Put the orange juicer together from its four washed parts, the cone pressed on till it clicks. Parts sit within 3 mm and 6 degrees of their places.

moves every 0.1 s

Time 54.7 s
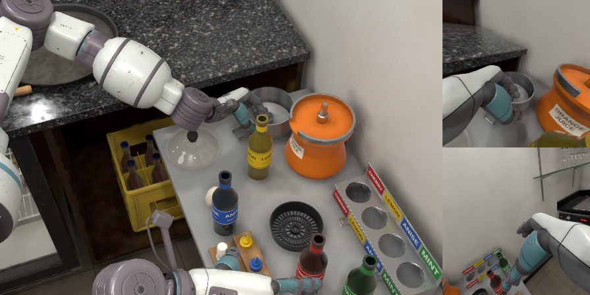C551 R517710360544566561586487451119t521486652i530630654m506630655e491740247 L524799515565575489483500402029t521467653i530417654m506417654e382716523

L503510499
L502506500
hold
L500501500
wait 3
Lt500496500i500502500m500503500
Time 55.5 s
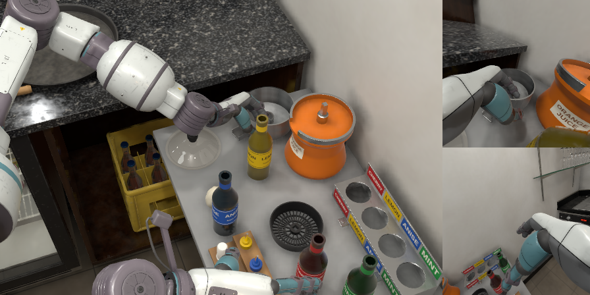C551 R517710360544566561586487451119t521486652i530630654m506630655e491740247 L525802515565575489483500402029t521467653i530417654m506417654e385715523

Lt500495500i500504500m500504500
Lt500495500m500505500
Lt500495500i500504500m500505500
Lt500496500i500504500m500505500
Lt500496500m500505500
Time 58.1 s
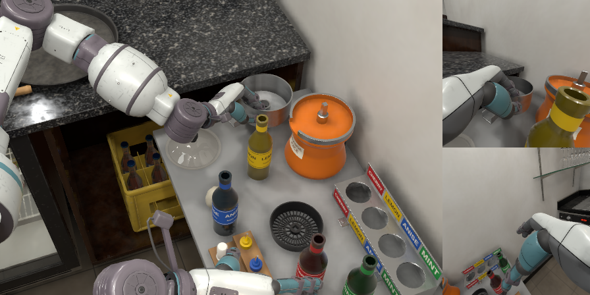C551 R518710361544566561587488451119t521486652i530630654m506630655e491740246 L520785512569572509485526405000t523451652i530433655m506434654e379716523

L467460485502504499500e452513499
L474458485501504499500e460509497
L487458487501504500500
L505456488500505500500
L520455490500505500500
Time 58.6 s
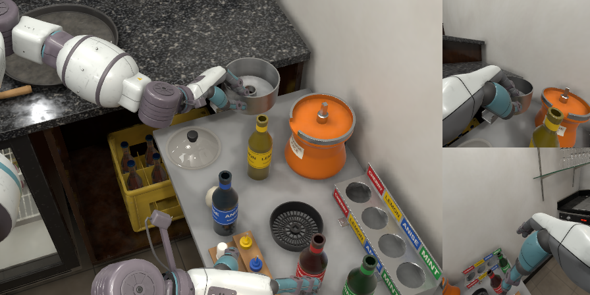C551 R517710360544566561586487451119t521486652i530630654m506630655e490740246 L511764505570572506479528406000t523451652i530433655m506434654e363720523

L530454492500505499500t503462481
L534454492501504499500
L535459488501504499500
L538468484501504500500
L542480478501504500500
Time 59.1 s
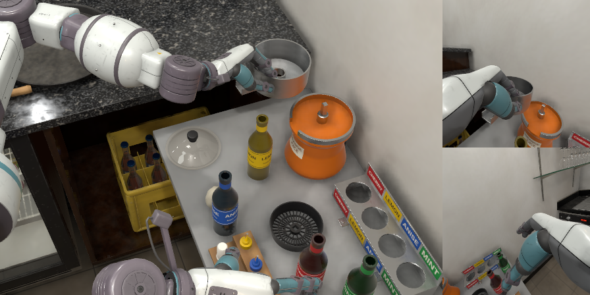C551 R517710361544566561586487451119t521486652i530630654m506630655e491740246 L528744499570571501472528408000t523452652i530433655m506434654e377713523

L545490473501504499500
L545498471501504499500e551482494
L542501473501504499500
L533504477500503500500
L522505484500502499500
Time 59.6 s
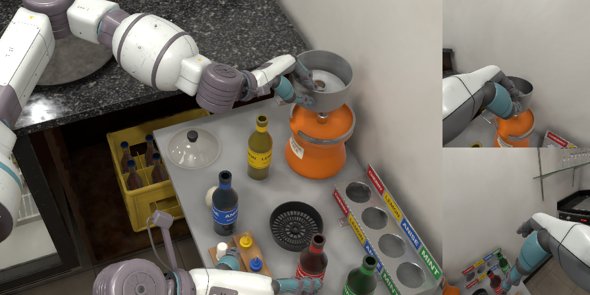C551 R518710360544567560586487451119t521486652i530630654m506630655e491739246 L548742487570571496466528410000t523452652i530433654m506434654e401704520

L512506491
L504505498
L500502500501500500500
hold
hold
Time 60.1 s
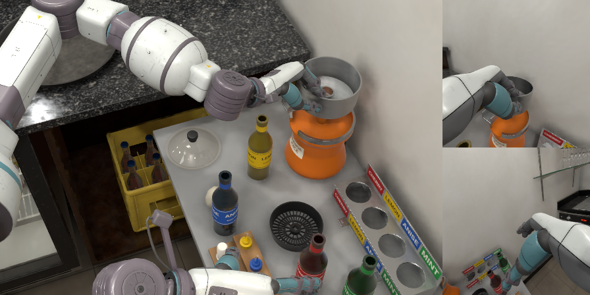C551 R517710361544566561586487451119t521486652i530630654m506630655e490740246 L553745484570571495465528411000t523452652i530433655m506434654e405703519

hold
L500500500
Lt502463481i498530484m501515491
hold
hold
L499501499501501499500
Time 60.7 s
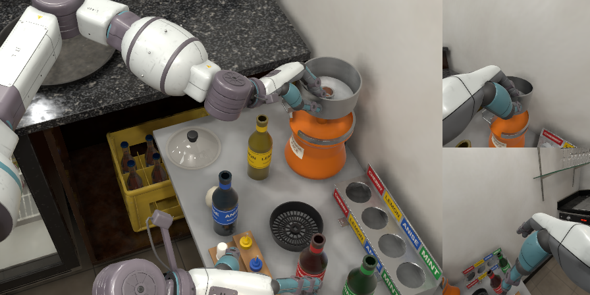C551 R517710361544566561586487451119t521486652i530630654m506630655e490740246 L553745483570571495465528411000t523452652i530433654m508434654e405703519

L498505498501501498500
L498512498501501497500
L498519499501501497500
L498524499
L499525499500501499500
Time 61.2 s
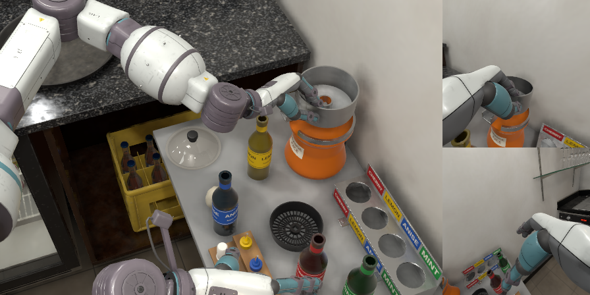C551 R517710361544566561586487451119t521486652i530630654m506630655e490740246 L552754483572569495465530411000t523452652i530433654m508434654e405705520

L500522499
L500518500
L499515500
L499513500
L499511500
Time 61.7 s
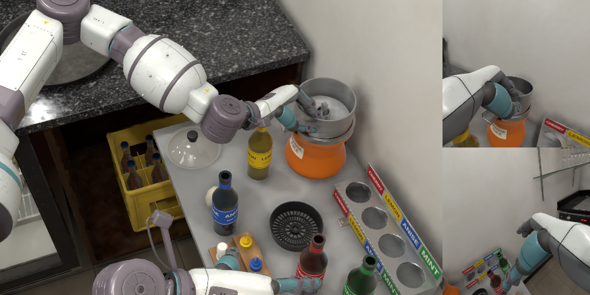C551 R517710361544566561586487451119t521486652i530630654m506630655e490740246 L552762483572569494464530411000t523452652i530433654m508434654e407707519

L500510500
L500507500
L500504500
hold
L499500500
hold
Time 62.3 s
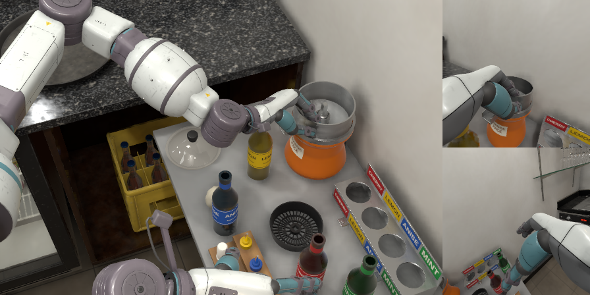C551 R517710361544566561586487451119t521486652i530630654m506630655e490740246 L552765483572569494464530411000t523452652i530433654m508434654e407708519

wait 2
L500500500t500481493i499516493m499508496
Lt500501500i500501500m500501500
Li500499500m500499500
hold
Lt500500499i500500499m500499499
Li500499499m500499499
Lt500504500i500495500m501495500
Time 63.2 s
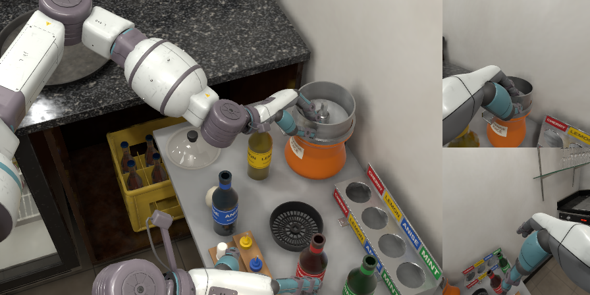C551 R517710360544566561586487451119t521486652i530630654m506630655e490740246 L552765483573569494464530412003t523454652i530430654m508432654e407708519

Lt499507501i500492500m500491500
Lt498508501m499493500
Lt499504501i500497500m498496500
L500497500t499500500
L500492500i500501500
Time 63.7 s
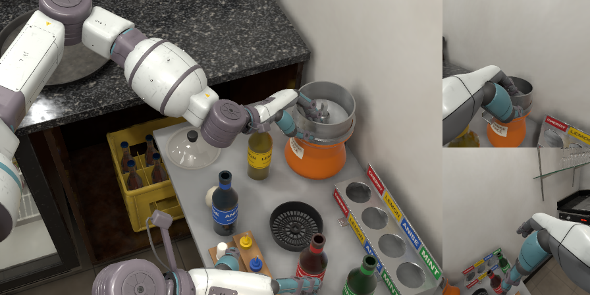C551 R517710361544566561586487451119t521486652i530630654m506630655e490740246 L552765483573569494464530412018t522461653i530423655m506424654e407708519

L500483500t500499500
L500473499
L499469496501502501500t500505500i500496500m500495500
L499472492502505502500t500508500i500492500m500492500e492497502
L498484487503508504500t500511500i500489500m500489500
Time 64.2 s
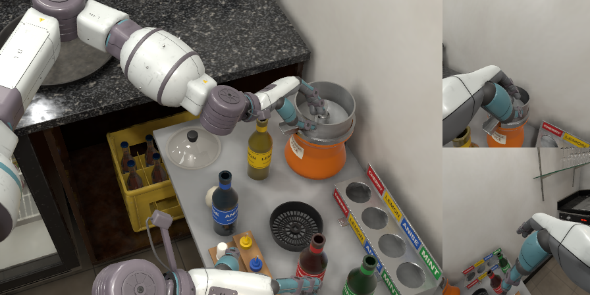C551 R517710360544566561586487451119t521486652i530630654m506630655e490740246 L552753481572569493462531413024t521464653i530420654m506420654e405705520

L498497481504512506500t500511500i500489500m500489500
L498506477505515507500t500512500i500489500m500488500
L497511476506517508500t500512500i500489500m500489500
L497514476506517508500t500512500i500489500m500489500
L497517478506517508500t500512500i500489500m500489500
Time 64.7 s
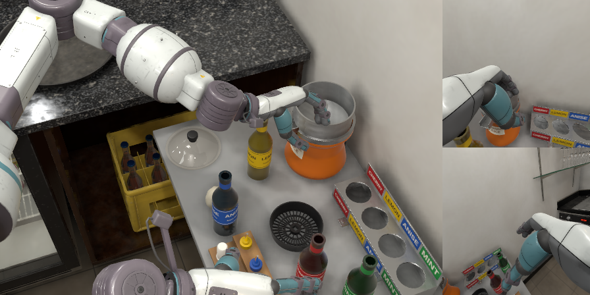C551 R517710360544566561586487451119t521486652i530630654m506630655e490740246 L550756470559579484438532429059t521482653i530403655m506402654e403704520

L498519480506517508500t500511500i500488500m500489500
L498522483506517508500t500511500i500488500m500488500
L498523483505517508500t500511500i500489500m500489500
L497525483505517508500t500512500i500489500m500489500
L497524483506517508500t500512500i500489500m500489500
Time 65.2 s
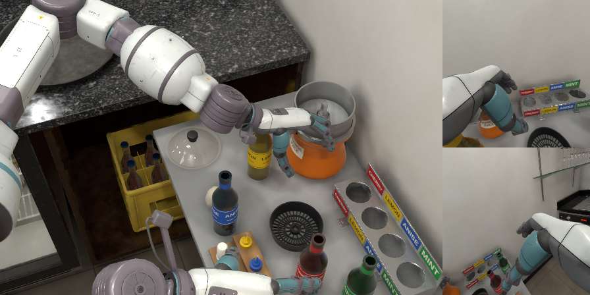C551 R517710361544566561586487451119t521486652i530630654m506630655e490740246 L548766461543587478417528451090t521497653i530386655m506387654e406703519

L498525484506516508500t500512500i500489500m500489500
L498524483506516508500t500511499i500490499m500489500e515495495
L498524483506517508500m500492500
L498525483506517508500
L498524483506517508500
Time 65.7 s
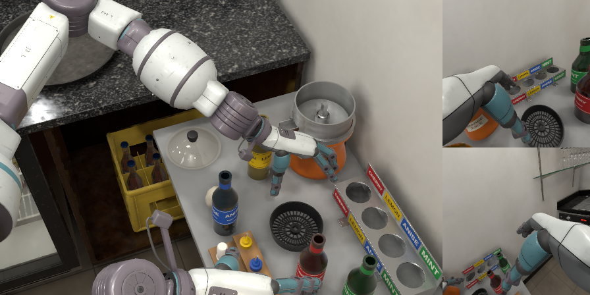C551 R517710361544566561586487451119t521486652i530630654m506630655e491740246 L546780451522595479403518484119t521513652i530371654m506370654e414699517

L498525482506516508500
L498524482506516508500
L498524482505516508500
L498522484505515507500
L498518487504512506500
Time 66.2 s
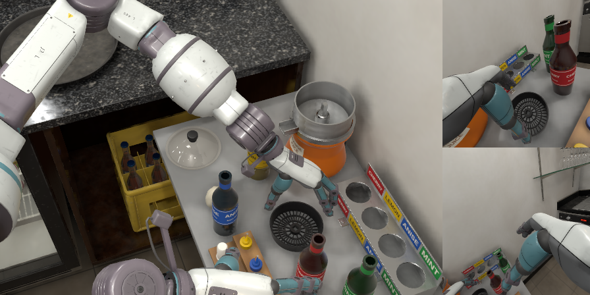C551 R517710360544566561586487451119t521486652i530630654m506630655e491739246 L544793443503599485401505513119t521514652i530371654m506370654e428690510

L499512491503508504500
L499506495502505502500
L499503498501502501500
L500500500
hold
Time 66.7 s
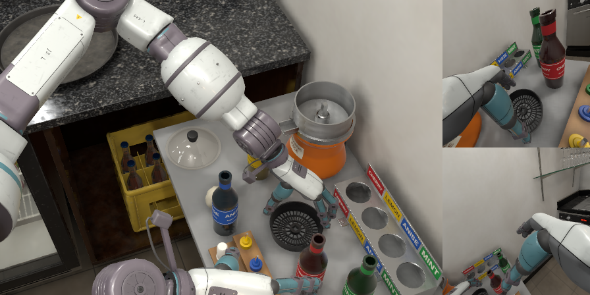C551 R517710361544566561586487451119t521486652i530630654m506630655e490740246 L543797441498599488402501521119t521514652i530371654m506370654e432688506

hold
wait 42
Li499499499
Lt500506498i499492497m500496499
Lt497516492i500481489m500487492
Lt500525484i500477485m500480486
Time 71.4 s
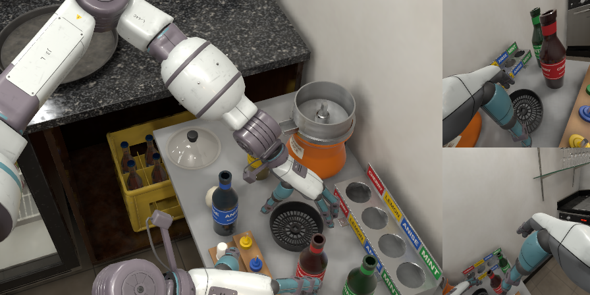C551 R517710360544566561586487451119t521486652i530630654m506630655e490740246 L543797441498599488402501521119t520524647i530359648m506362650e432688507

Lt502524482i500482484m500480484
Lt500515486i500485485m500482485
Lt497507492m500488489
Lt500503496m500493494
hold
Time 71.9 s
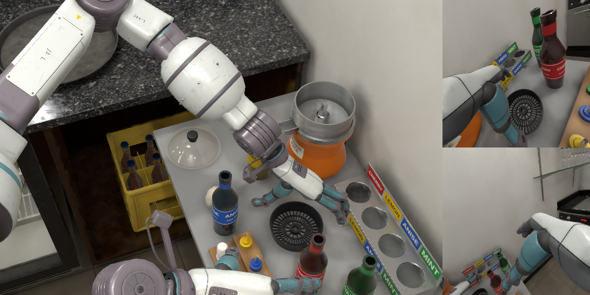C551 R517710360544566561586487451119t521486652i530630654m506630655e490740246 L543797441498599488402501521119t520544630i530341630m506340631e432688507

L500501500t502497502i500502503m500502503
L500504500t501494505i500506506m500506506
L500509500t500491509i500510509m500510509
L501514500t500489510i500511510m500511510
L501517499t500488509i500511509m500512509
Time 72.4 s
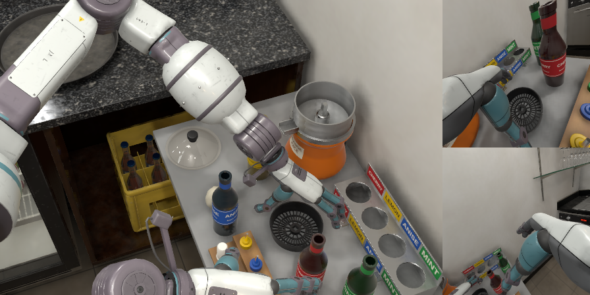C551 R517710360544566561586487451119t521486652i530630654m506630655e490740246 L543800441498599488402501521119t521536638i530349639m506349640e434689506

L501518499t500490507i500511509m500511509
L500515500t500493504i500506504m500505504
L500511500i500506503m500504503
L500505500t500498501
Lt500498501i500501500m500501500
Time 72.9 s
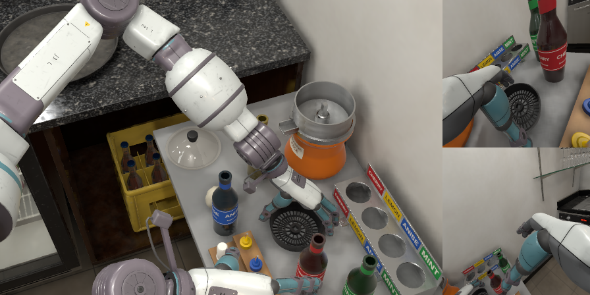C551 R517710361544566561586487451119t521486652i530630654m506630655e490740246 L544806440498599488402501521119t521524646i530361648m506360649e436692505

Lt500496501i500508504m500506502
Lt500504498i500500501m500501501
L500501500t500499500i500498499
Lt500501500i500496498m500497499
Lm500499499
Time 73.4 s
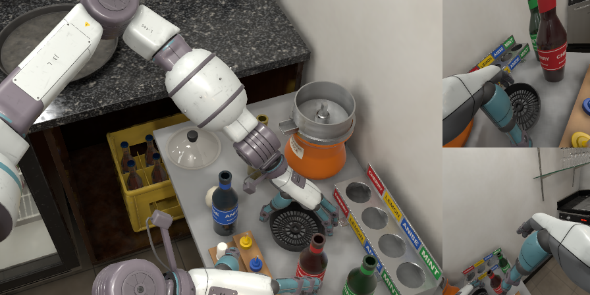C551 R517710361544566561586487451119t521486652i530630654m506630655e490740246 L544807440498599488402501521119t521523646i530361648m506361649e436692505

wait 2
Lt500498501i500501501m500502501
Lt500495503i500504503m500504503
hold
Lt500496503i500506503m500504503
Lt500496502i500506503m500505503
Lt500496502i500505503m500505503
